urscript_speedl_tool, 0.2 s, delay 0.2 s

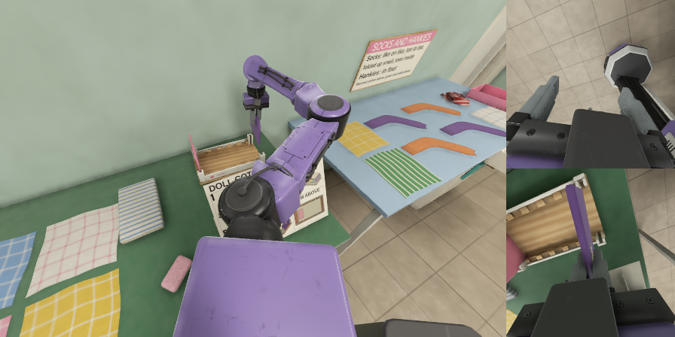R 10 459 683, 0 100 0, 98 0 22, 12. L -253 337 -533, 0 100 0, 7 0 100, 94. Base. Head -86 48. Camera 689, 0 74 67, 100 0 0

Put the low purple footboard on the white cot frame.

speedl(in_tool([0.004, 0.006, 0.099, 0.01, 0.00, -0.08]), a=5) # right
rq_move(255) # right
speedl(in_tool([0.000, 0.000, 0.000, 0.00, 0.00, 0.00]), a=5) # left
rq_move(0) # left
set_base([0.000, 0.000, 0.00])
set_head([0.00, 0.00])
